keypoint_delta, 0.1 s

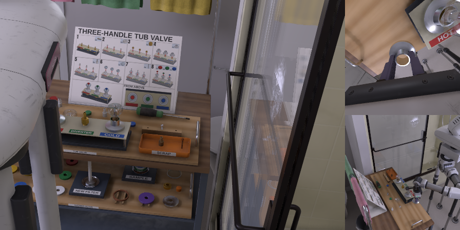R -452 747 1211, 0 100 -1, 89 0 -46, 31. Base. Camera 1700, 3 52 85, 100 -7 0

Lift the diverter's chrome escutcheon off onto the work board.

R500539499504500500496500504 B500500500
